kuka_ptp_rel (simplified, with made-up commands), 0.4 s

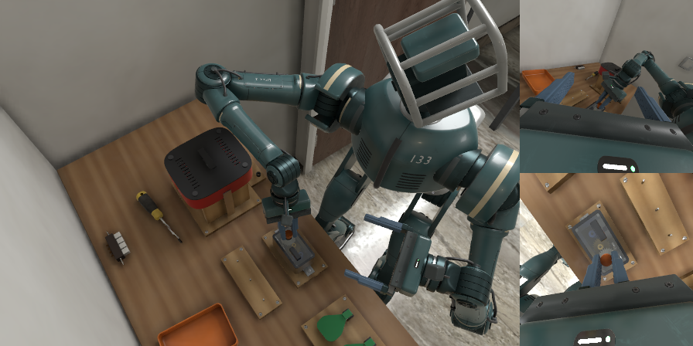R joints 109 50 -102 130 -89 67 27, 375 -112 83, 21 26 -94, 80 -60 2, 19. L joints 39 22 -2 130 -89 75 1, 382 68 294, 25 -97 -7, -95 -26 16, 110. Torso joints 263. Base. Camera 729 133 1090, -38 -35 -85, -63 77 -4

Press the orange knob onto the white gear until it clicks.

R: PTP_REL {A1 1.70, A2 0.45, A3 1.70, A4 0.09, A5 2.75, A6 1.67, A7 -0.56}
R: GRIP(0.0)
L: PTP_REL {A1 -0.02, A2 0.07, A3 0.13, A4 0.37, A5 0.04, A6 0.00, A7 0.23}
